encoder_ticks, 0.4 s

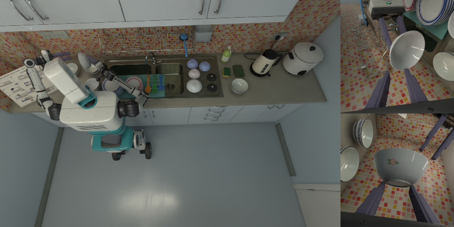R joints 40 8 -51 105 7 -37 116, 566 147 285, 71 70 -4, -1 7 100, 61. L joints 40 45 7 99 92 -88 57, 546 284 361, 56 -72 -40, -19 36 -91, 36. Torso joints 366. Base. Camera -401 -489 1350, 39 0 -92, -4 -100 -2
2501,2144,1462,3242,2127,1622,3366,61,2509,2562,2131,3172,3096,1051,2702,36,366,0,0,2048

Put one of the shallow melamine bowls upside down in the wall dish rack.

2659,2196,1422,3322,2236,1363,3278,51,2468,2585,2158,3167,3145,986,2475,36,367,0,0,2048
